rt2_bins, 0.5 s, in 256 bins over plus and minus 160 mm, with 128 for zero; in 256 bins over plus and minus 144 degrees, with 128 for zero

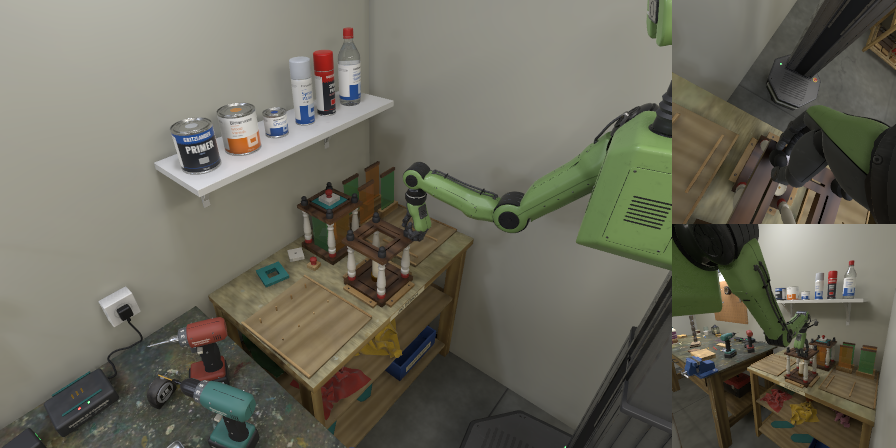R 590 -173 237, 55 -14 -82, -79 22 -57, 26, tips 15 25 124, 24 65 125, 6 66 125, -10 40 66. Base. Camera 141 854 1067, 48 -66 -58, -83 -56 -5

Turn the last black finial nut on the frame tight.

0 129 130 128 128 128 97 234 129 136 126 127 125 127 128 124 127 128 128 125 128 128 128
